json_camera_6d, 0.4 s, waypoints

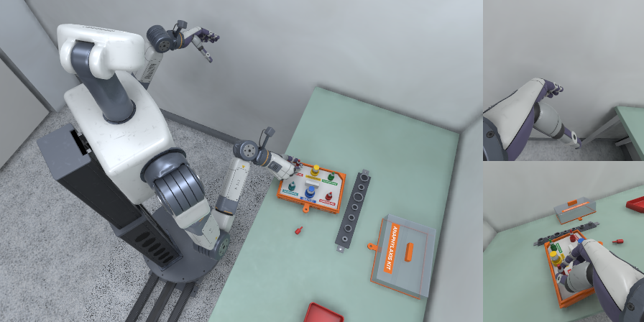R 205 7 1211, 64 -11 76, 58 72 -38, 1, tips 16 36 124, 16 59 125, 7 45 65, -10 42 57, -22 41 52. L -111 -437 1284, 75 41 52, -17 88 -45, 96, tips 15 12 123, 21 -106 124, 4 -106 125, -13 -107 122, -28 -104 102. Base. Camera 1171, -2 -46 -89
{"right": {"position": [0.205, 0.007, 1.211], "rotation": [0.507, -0.685, -0.523, 0.581, 0.720, -0.380], "gripper": 0.001, "thumb": [0.016, 0.036, 0.124], "index": [0.016, 0.059, 0.125], "middle": [0.007, 0.045, 0.065], "ring": [-0.010, 0.042, 0.057], "little": [-0.022, 0.041, 0.052]}, "left": {"position": [-0.111, -0.437, 1.284], "rotation": [0.641, -0.247, -0.726, -0.170, 0.878, -0.448], "gripper": 0.096, "thumb": [0.015, 0.012, 0.123], "index": [0.021, -0.106, 0.124], "middle": [0.004, -0.106, 0.125], "ring": [-0.013, -0.107, 0.122], "little": [-0.028, -0.104, 0.102]}, "base": [0.000, 0.000, 0.000]}

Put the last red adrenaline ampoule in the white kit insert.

{"right": {"position": [0.205, 0.010, 1.216], "rotation": [0.511, -0.680, -0.526, 0.575, 0.725, -0.380], "gripper": 0.000, "thumb": [0.016, 0.043, 0.122], "index": [0.017, 0.053, 0.123], "middle": [0.007, 0.045, 0.064], "ring": [-0.010, 0.042, 0.057], "little": [-0.021, 0.041, 0.052]}, "left": {"position": [-0.110, -0.437, 1.283], "rotation": [0.643, -0.248, -0.724, -0.168, 0.878, -0.449], "gripper": 0.096, "thumb": [0.015, 0.012, 0.123], "index": [0.021, -0.106, 0.124], "middle": [0.004, -0.107, 0.125], "ring": [-0.013, -0.107, 0.122], "little": [-0.028, -0.104, 0.103]}, "base": [0.000, 0.000, 0.000]}
